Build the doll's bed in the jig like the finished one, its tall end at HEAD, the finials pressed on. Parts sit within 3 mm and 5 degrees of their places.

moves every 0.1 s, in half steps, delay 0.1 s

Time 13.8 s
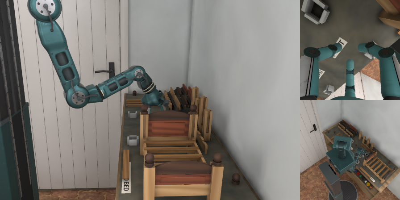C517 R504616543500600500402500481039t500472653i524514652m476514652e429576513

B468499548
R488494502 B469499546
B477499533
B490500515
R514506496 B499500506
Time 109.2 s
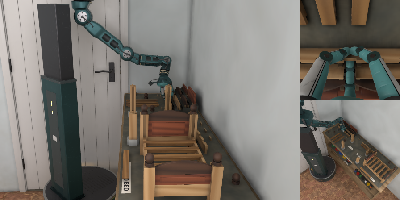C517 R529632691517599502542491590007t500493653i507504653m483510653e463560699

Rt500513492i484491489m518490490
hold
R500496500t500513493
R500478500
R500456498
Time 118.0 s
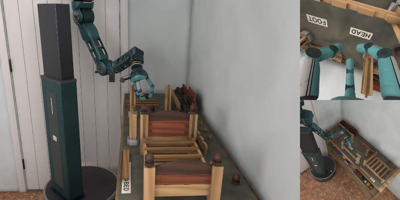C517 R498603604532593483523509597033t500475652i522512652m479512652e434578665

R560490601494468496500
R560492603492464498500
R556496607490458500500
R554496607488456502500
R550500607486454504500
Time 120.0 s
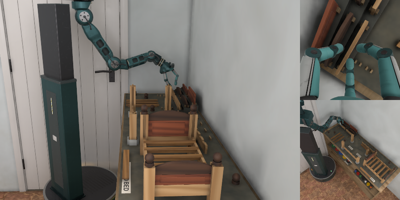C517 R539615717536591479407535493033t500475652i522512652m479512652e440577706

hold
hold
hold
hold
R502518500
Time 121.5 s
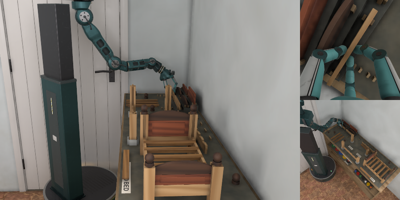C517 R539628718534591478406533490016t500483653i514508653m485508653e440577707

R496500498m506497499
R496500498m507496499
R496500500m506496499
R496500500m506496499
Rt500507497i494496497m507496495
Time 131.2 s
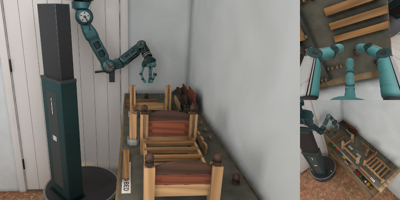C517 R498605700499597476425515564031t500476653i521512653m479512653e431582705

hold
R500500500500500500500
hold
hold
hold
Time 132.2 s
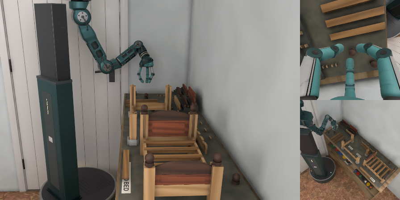C517 R495605702500597476421515560031t500476653i521512653m479512653e426582701

B443501482
B439501482
B436501481
B435501480
B436501481
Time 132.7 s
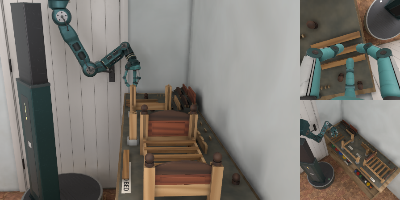C517 R471605668499597476426515566031t500476653i521512653m479512653e406582676

B441501482
B447501483
B455501486
B465501490
B476500494
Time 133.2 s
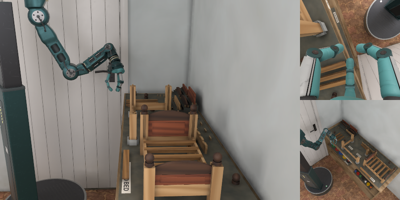C517 R449605641498597476431515570032t500476653i521512653m479512653e384582653

B488500498
B497500496
B500500490
B500500480
R500500498 B499500469
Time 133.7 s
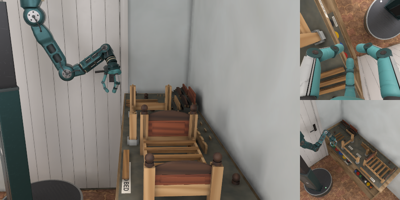C517 R447605636497597476432515572032t500476653i521512653m479512653e380582648

B498500460
R498498494 B497500452
B497500445
B497500438
B497500431
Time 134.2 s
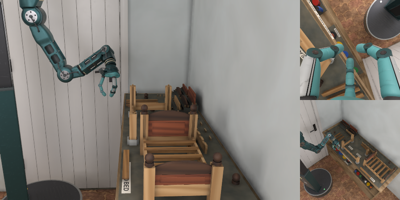C517 R445605614493597477446515583032t500476653i521512653m479512653e382582639

B496500427
B496500423
B496501421
B496501419
R500500500 B496501419
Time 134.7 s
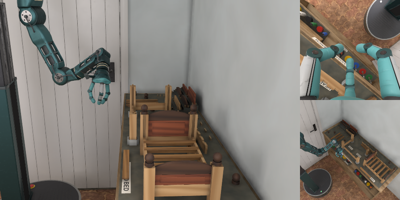C517 R435605581487597480472515595032t500476653i521512653m479512653e381582623

B497501421
B497501423
B497501427
B497501432
B497501439
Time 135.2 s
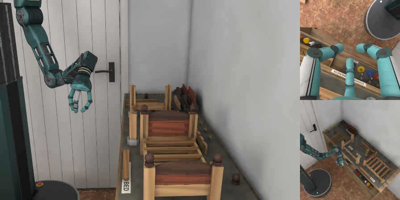C517 R416605551481597485500515599032t500476653i521512653m479512653e376582606

R500500502 B497500445
B498500453
B498500461
B499500471
R502500502 B499500480
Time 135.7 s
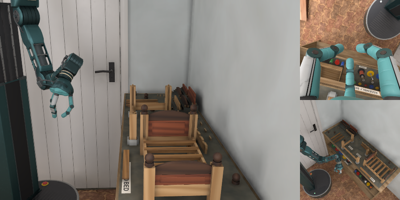C517 R400605535479597489518515597032t500476653i521512653m479512653e370582597

B500500490
B503500497
B512500501
B525500501
R508502498 B537500500
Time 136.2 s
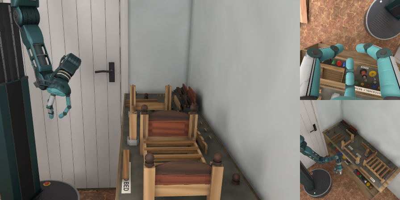C517 R400604533479597489521515597032t500476653i521512653m479512653e371582594

B546500499
B554500499
B561500500
B564500500
B564500500
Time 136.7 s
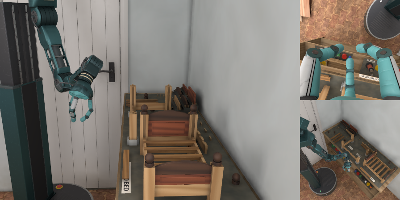C517 R428605524479597489520515597032t500476653i521512653m479512653e396582587

B563500501
B559500501
B553500501
B544500501
B533500501
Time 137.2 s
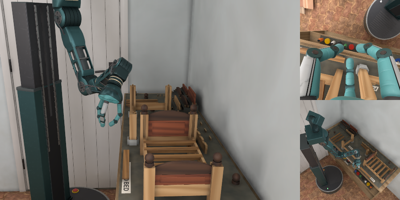C517 R457605515478597489520515597032t500476653i521512653m479512653e427582576

B522500500
B510500500
hold
hold
hold
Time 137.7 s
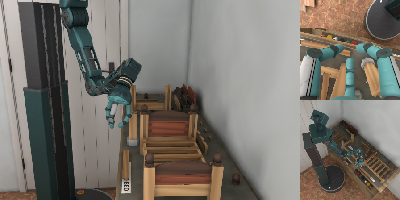C517 R466605512479597489520515597032t500476653i521512653m479512653e437582573

hold
hold
hold
hold
hold
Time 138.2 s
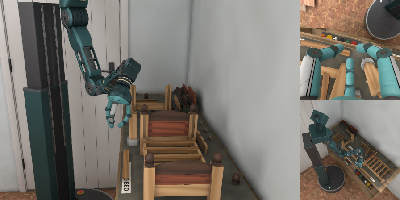C517 R466605512479597489520515597032t500476653i521512653m479512653e437582573

hold
R508482508500498500500
R518466520500494500500
R541458543500488498500
R559462565500482498500
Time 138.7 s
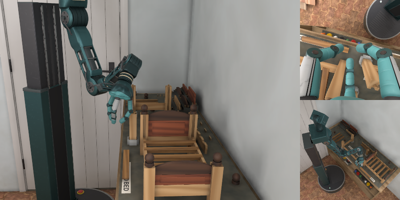C517 R469600515479597488517515597032t500476653i521512653m479512653e439582573

R575474575498478498500
R583486577498476498500
R589494575500474498500
R593500569500474498500
R599500562500474498500
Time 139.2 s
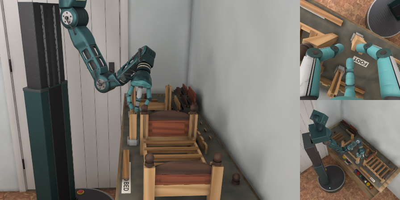C517 R491595535484597483495517598032t500476653i521512653m479512653e447580581

R601500556500472496500
R603500550500472496500
R607500546498474496500
R611500538498474496500
R613500532500474496500
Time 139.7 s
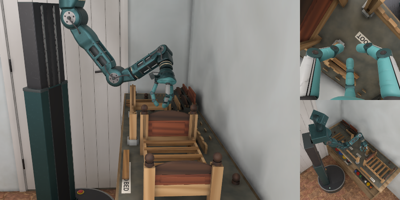C517 R520595549491597478471519594032t500476653i521512653m479512653e460573588

R612500524500474496500
R612500518498474496500
R606500512500476496500
R596498506500478496500
R582498501500482496500
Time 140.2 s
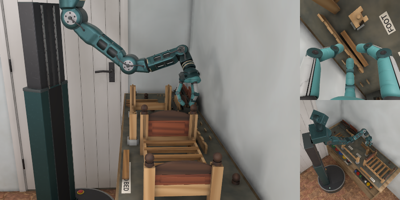C517 R549595555498597476451520585032t500476653i521512653m479512653e476558590

R564500497500486496500
R536500497500492496500
R512500496
hold
hold
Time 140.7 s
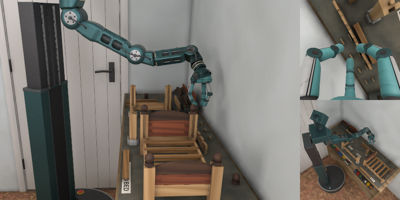C517 R561595555501597476444521580032t500476653i521512653m479512653e484545590

hold
R500500500
R500504500
R500514500e498516500
R500528500e500534500
R500542500e500546500
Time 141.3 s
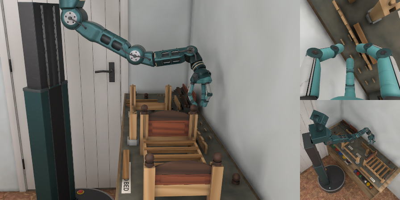C517 R561596555502597476444521580032t500476653i521512653m479512653e484547590

R502552500e500548500
R500560500e498546500
R500550500e498544500
R500542500e500544500
R500540500e500544500
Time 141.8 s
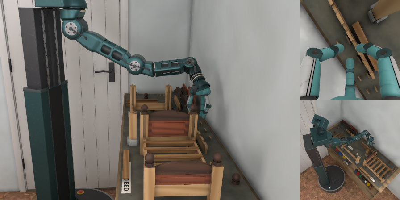C517 R561609555502597476444521580032t500476653i521512653m479512653e484559590

R500544500e498544500
R500540500e500544500
R500532500e500544500
R500516500e500528500
R500504500
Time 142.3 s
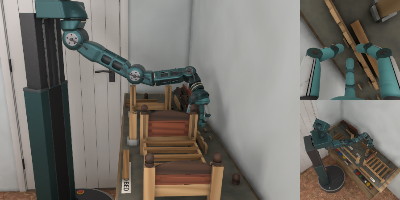C517 R561620555502597476444521580032t500476653i521512653m479512653e484571590

hold
hold
hold
R500520500
R500536500t500503500i497498500m503498500
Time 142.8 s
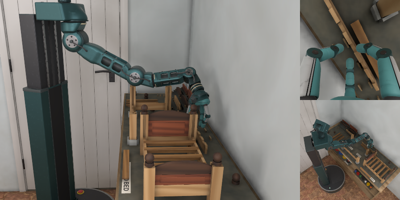C517 R561621555502597476444521580032t500476653i521512653m479512653e484572590

R500540500500498500500t500506500i495497500m505497500
R500536500
R498532500t500506500i495497500m505497500
R500522500t500506500i495497500m505497500
Rt500506500i495497500m505497500
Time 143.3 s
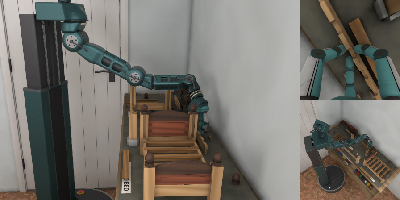C517 R561631555502597476443521580020t500482653i516509653m484509653e484572589

R500502500t500506500i499500500m505497500
Rt500506499m501500499
Rt500503499i497498498m502499499
R500502500t500505497i489493495m507496496
Rt500509495i482490491m513493493
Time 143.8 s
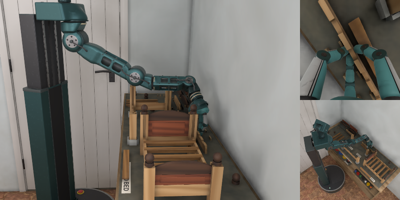C517 R561632555502597476443521580012t500489653i516509654m488507652e484572589

Rt500512493i479488488m516491490
Rm514493492
Rt500509495i480489488m513494492
Rt500508496m512494493
Rm512495493
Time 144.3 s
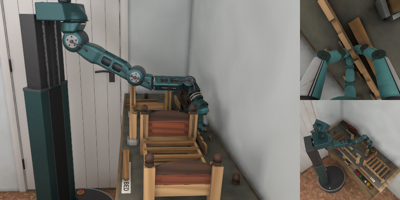C517 R561632555502597476443521580006t500492651i515509653m493504651e484572589

Rm512495493
Rm513495493
Rt501508496i479488488m513496493
Rt501508496m513496493
R500492500t501508496m513497493e500490500
R500478500t501508496m513497493e500476500
R500462500t501507495i479488487m513497493e500464500
R498450500t501507496m513498493e498462500
R498446500t501507496m513498493e498460500
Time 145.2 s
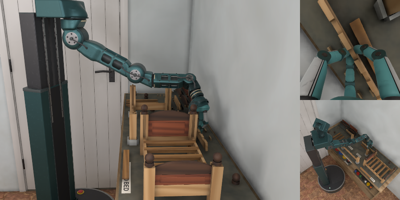C517 R561629555502597476443521580005t500492651i515509653m493504651e484568589

R500450500t501507496m513498493e500458500
R500456500t501507496m513498494e500458500
R500458500t501507497i478488487m513499494e500458500
R500458500t501507497m513499494e500458500
R500460500t501507497m513499494e502458500
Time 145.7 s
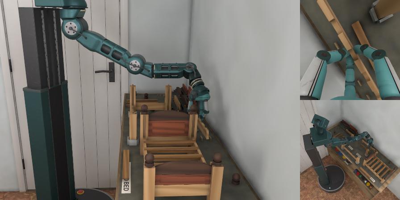C517 R561615555502597476443521580005t500492651i515509653m493504651e484556589

R500460500t501507496i478488486m513499494e500458500
R500464500t501507496m513500494e500458500
R500474500t501507496m513500494e502458500
R500488500t502506496m513500494
Rt502506496m513500494
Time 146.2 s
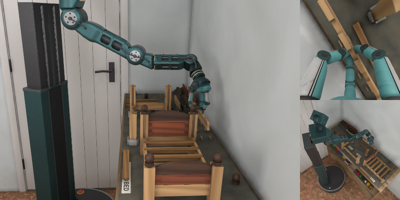C517 R561605555502597476443521580005t500492651i515509653m493504651e484545589

Rt502506497i478487486m513501494
Rt502506497m512501495
Rt502506497m512501495
R498494500t502506497m512501495
R494476506498500500500t502506497m512501495
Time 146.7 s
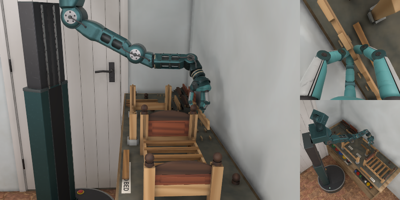C517 R561605555502597476443521580006t500492651i515508653m493504651e484544589

R488458512t502506497m512501495
R474444526500500502500t502506497m512501495
R459440541t502506497i477487485m512501495
R443442557500502504500t502506497m512501495
R431444569t502506497m512501495
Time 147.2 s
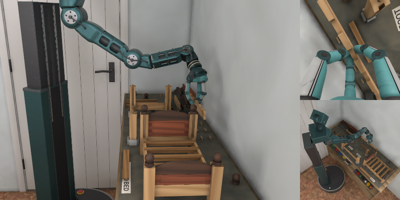C517 R556594561502597475443521579006t500492651i515508653m493504651e480553593

R423452577498502506500t502506497m512501495
R421462579498502506500t502506497m512501495
R431476569500502506500t502506497m512501495
R445488555500502506500t502506497m512501495
R470496530t502506497m512501495
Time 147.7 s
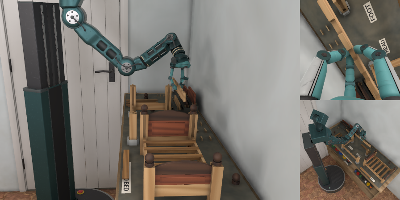C517 R538583579499597474444521580006t500492651i515508653m493504651e470563603

Rt502506497m512501495
Rt502506497m512501495
Rt502506497m512501495
R500500500t502506497m512501495
R500510498502502502500t502506497m512501495
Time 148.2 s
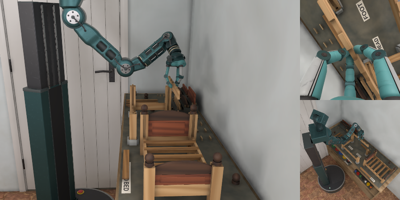C517 R532582584497597474444519580006t500492651i515508653m493504651e469565605

R500522494502502504500t502506497m512501495
R502524494500500504500t502506497m512501495
R502522496500500504500t502506497m512501495
R500516498t502506497m512501495
R500514500t502506497m512501495
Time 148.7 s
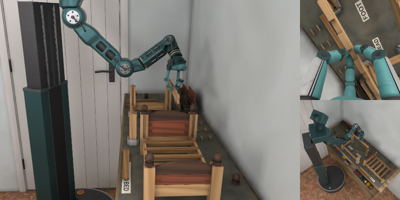C517 R533587583493597475444517581006t500492651i515508653m493504651e469565604

R498522504t502506497m512501495
R498530506t500510494i480489488m513492491
R500530506
R500524504
R500520502
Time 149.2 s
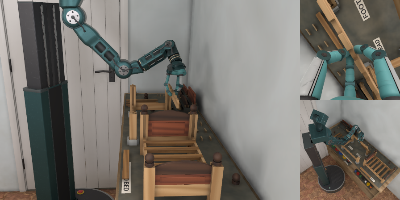C517 R532593584493597475444517581005t500493651i515509653m493504651e467567604

R500516500
R500516498
R498514498
hold
R500500500
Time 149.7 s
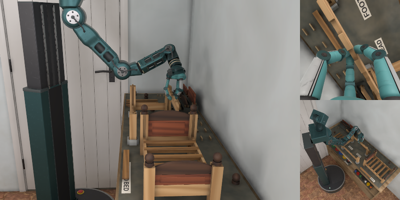C517 R532598584493597475444517581005t500493650i515509653m493504651e465568604

hold
hold
R500516500
R500534500
R500548500502500500500
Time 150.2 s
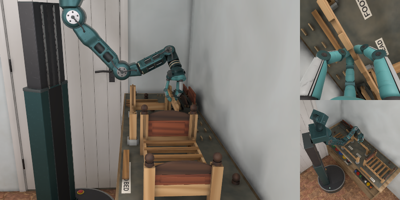C517 R532601584493597475444517581005t500493650i515509653m493504651e465569604

R500554500
R500558500
R502556500502500500500
R500552502
R500544500
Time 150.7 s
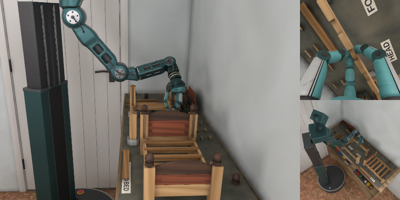C517 R533616584493597477444515581005t500493650i515509653m493504651e462571603

R500534500
R500522500500500500500
R500512500
hold
hold
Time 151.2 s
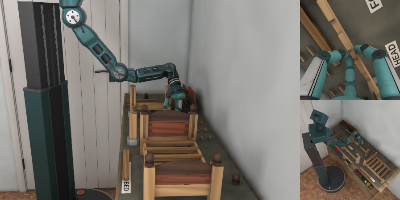C517 R533623584493597477444515581005t500493650i515509653m493504650e462571603

Rt500506496i482490490m510494493
Rt500497499i491495495m501500498
Rt500487501i502501498m490506501
Rt500484502i506503499m486508502
Rt500485503i506504500m486508503
Rt500494501
